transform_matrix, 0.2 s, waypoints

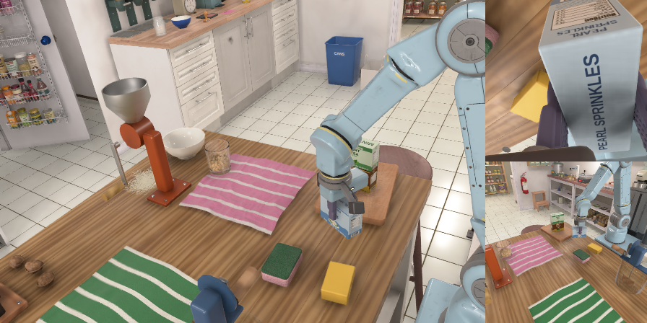R 392 -64 1019, 0 0 -100, -47 -88 0, 39. Camera 122 600 1624, 51 -67 -53, -83 -54 -11
matrix: 0.883 -0.470 0.002 0.392 -0.470 -0.883 -0.001 -0.064 0.003 0.000 -1.000 1.019; gripper: 0.039

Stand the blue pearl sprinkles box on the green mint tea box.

matrix: 0.912 -0.410 0.002 0.396 -0.410 -0.912 -0.001 -0.094 0.002 0.000 -1.000 1.060; gripper: 0.036
